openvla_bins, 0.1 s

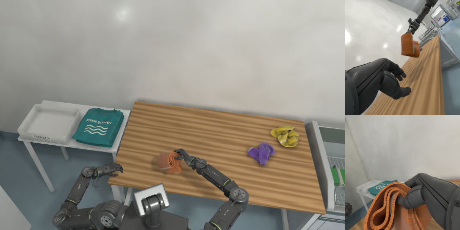R -1 247 1721, -89 25 39, -3 -87 48, 5, tips 17 30 105, 18 49 107, 7 46 107, -10 40 102, -23 40 91. L -329 359 1760, 50 40 77, -76 63 16, 24, tips 12 -21 104, 18 -58 105, 3 -58 105, -11 -58 102, -23 -60 92. Base. Camera 1651, 3 -69 -72

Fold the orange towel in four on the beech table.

128 128 128 128 128 128 0 128 128 128 128 128 128 128 128 128 128 128 128 128 128 128 128 128 128 128 128 128 77 128 128 128 128 128 128 128 128 128 128 128 128 128 128 128 128 128 128
